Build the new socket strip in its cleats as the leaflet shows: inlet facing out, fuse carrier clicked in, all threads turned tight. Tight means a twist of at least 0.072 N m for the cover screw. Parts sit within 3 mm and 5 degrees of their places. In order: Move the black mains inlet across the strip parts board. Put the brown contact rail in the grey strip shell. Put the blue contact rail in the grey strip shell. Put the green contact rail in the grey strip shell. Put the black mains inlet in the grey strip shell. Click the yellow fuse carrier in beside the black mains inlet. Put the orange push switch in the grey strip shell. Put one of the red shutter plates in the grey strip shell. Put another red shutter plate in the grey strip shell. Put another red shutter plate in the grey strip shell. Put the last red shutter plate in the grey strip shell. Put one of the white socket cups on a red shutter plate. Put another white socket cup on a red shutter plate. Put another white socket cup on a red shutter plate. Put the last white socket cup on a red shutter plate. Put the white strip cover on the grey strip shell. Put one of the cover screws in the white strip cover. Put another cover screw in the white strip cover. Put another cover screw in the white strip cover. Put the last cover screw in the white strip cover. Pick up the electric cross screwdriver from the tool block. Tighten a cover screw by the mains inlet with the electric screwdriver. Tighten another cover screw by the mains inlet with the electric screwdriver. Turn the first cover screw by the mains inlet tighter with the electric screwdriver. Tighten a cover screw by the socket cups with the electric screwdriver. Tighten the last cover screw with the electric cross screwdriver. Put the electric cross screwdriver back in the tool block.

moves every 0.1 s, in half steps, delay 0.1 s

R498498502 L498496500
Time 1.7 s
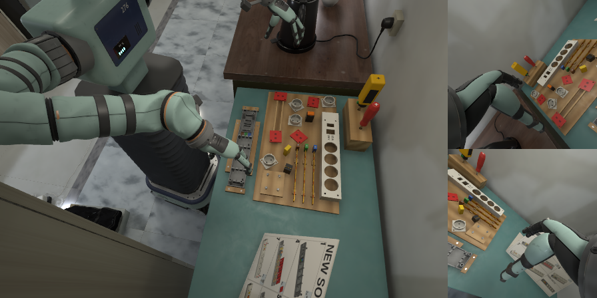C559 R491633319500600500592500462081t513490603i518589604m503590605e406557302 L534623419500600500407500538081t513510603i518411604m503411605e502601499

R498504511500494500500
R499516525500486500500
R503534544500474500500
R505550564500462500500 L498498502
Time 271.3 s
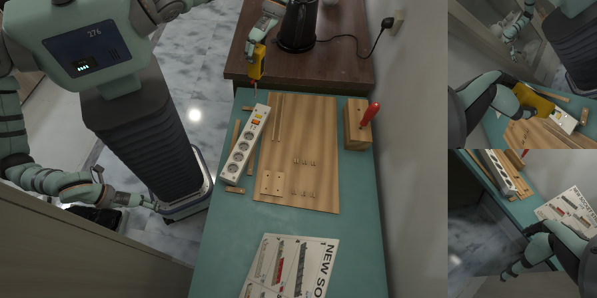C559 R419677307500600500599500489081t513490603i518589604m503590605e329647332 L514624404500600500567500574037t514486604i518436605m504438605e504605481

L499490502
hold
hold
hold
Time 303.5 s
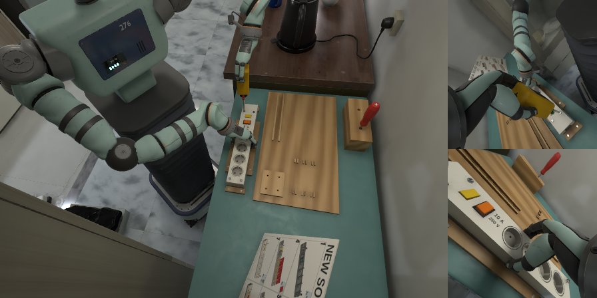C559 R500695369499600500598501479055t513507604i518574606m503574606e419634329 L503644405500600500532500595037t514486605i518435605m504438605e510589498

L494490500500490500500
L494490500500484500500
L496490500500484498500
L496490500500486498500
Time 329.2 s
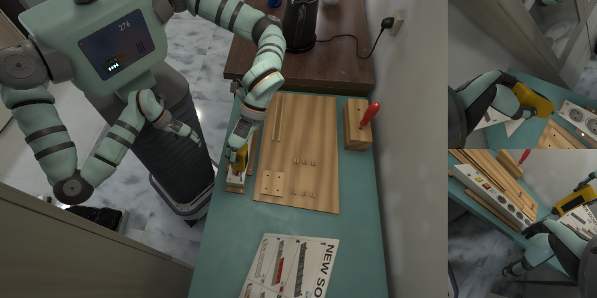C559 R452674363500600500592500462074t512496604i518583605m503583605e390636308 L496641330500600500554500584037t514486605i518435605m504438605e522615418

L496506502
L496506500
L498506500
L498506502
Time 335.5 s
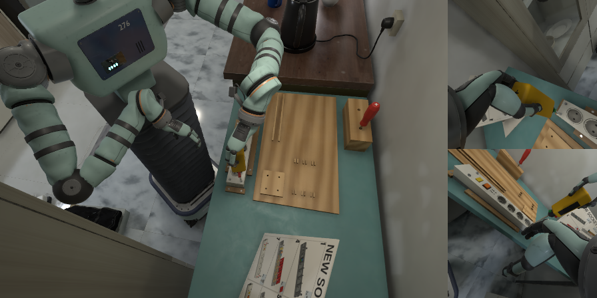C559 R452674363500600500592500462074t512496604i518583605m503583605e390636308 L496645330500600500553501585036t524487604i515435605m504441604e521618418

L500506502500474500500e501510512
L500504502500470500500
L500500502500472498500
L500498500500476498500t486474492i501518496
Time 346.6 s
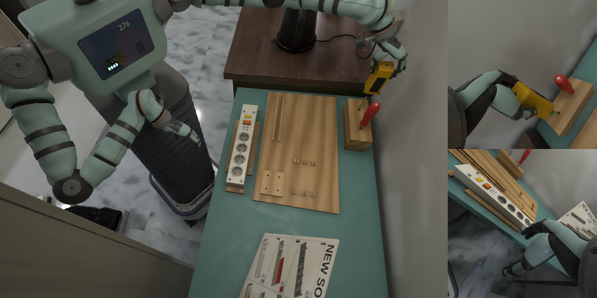C559 R452674363500600500592500462074t512496604i518583605m503583605e390636308 L609641393500600501410499544037t514486605i519435605m504437605e530603449

Lt502478495
hold
Lm500505498
hold
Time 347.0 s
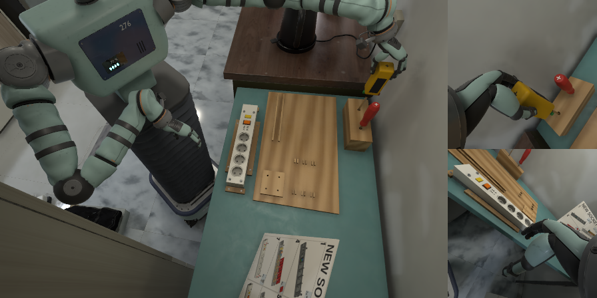C559 R452674363500600500592500462074t512496604i518583605m503583605e390636308 L609642393499600501410499545037t514486605i519435605m504437605e530603449

L496502502
L496518504
L494532506t502477494i499517496
L496536504t502476494i499518496m500506499
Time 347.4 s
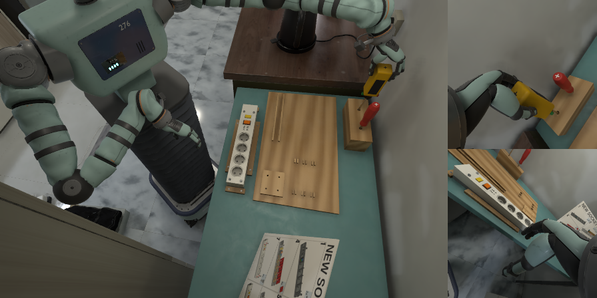C559 R452674363500600500592500462074t512496604i518583605m503583605e390636308 L608645393500600500410499545037t514486605i519435605m504437604e530604449

L496532502
L494528502t503475494
L494520502
L494508500
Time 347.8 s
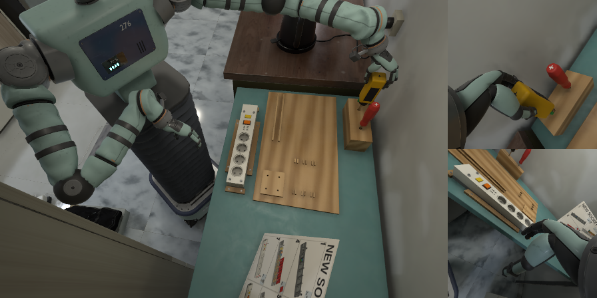C559 R452674363500600500592500462074t512496604i518583605m503583605e390636308 L609653394499600500410499545037t513486605i519435605m504437605e529608449

L494502500t501488498i499509499m500503499
Lt499500500i500501500m500501500
Lt500501500i500499500m500499500
Lt500501500i500498500m500498500
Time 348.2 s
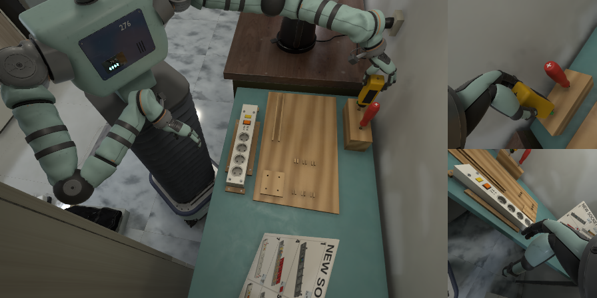C559 R452674363500600500592500462074t512496604i518583605m503583605e390636308 L608655394500600500410499545040t513488605i519434606m504437605e529609449

Lt500501500i500498500m500497500
Lt500502500i500498500m500497500
Lt500508500i500493500m500492500
Lt500509500i499492500m500491500
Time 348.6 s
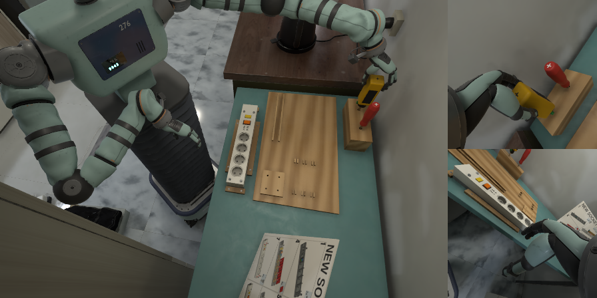C559 R452674363500600500592500462074t512496604i518583605m503583605e390636308 L608654394500600500410499545045t513490605i519431606m504433605e529609449

Lt500506500
Lm500496500
L496496502500500498500
hold
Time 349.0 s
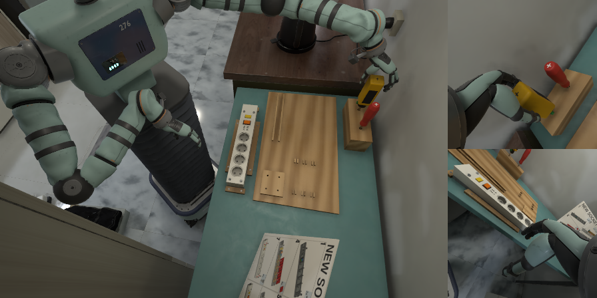C559 R452674363500600500592500462074t512496604i518583605m503583605e390636308 L608655394500600500410499545060t513497605i518424606m504425605e529609449

hold
hold
L496474500
L496452500
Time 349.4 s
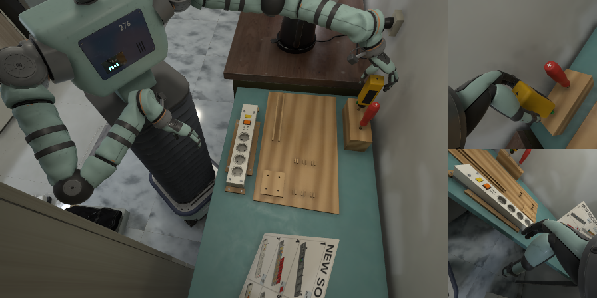C559 R452674363500600500592500462074t512496604i518583605m503583605e390636308 L608654394500600501410500545060t513497605i518424606m504424605e529609449

L496434502
L490426503
L463442512
L436462522
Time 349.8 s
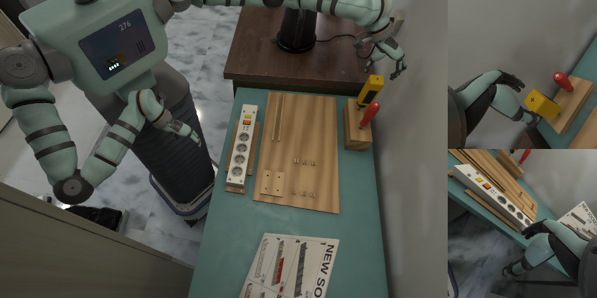C559 R452674363500600500592500462074t512496604i518583605m503583605e390636308 L607641394500600500410500544060t513497605i518424606m504424605e530604451

L432478526
L443486520e488480555
L459492513
L476496506
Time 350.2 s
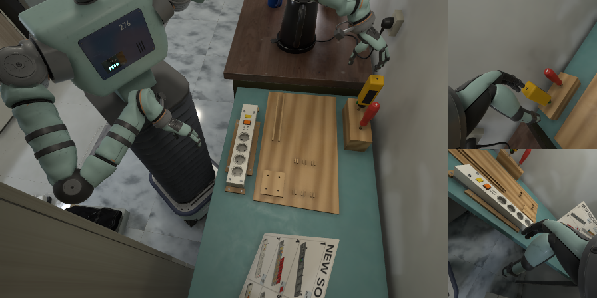C559 R452674363500600500592500462074t512496604i518583605m503583605e390636308 L594637399501600500410501544060t513497605i518424606m504424605e527600466

R498498498 L486496503
L490496501
hold
hold
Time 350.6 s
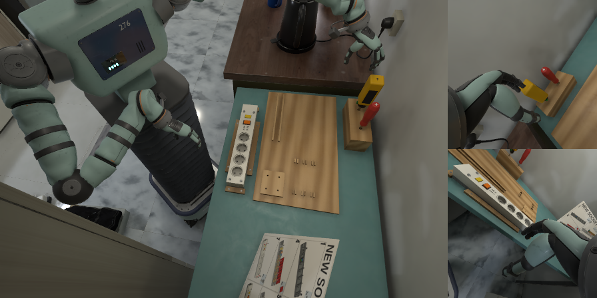C559 R452674363500600500592500462074t512496604i518583605m503583605e390636308 L592637399500600500410500544060t513497605i518424606m504424605e527598470

hold
hold
hold
hold
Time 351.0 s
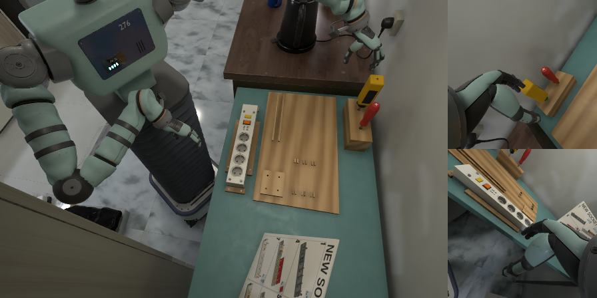C559 R452674363500600500592500462074t512496604i518583605m503583605e390636308 L592637400500600500410500544060t513497605i518424606m504424605e527598470

hold
hold
hold
hold
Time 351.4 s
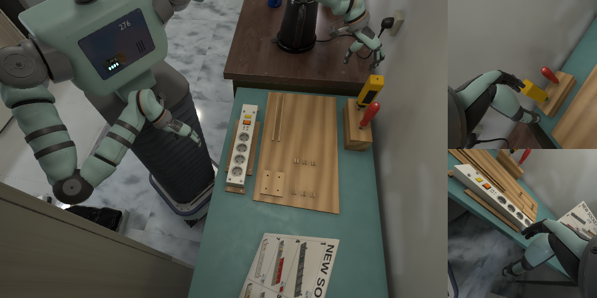C559 R452674363500600500592500462074t512496604i518583605m503583605e390636308 L592637400500600500410500545060t513497605i518424606m504424605e527598470

done
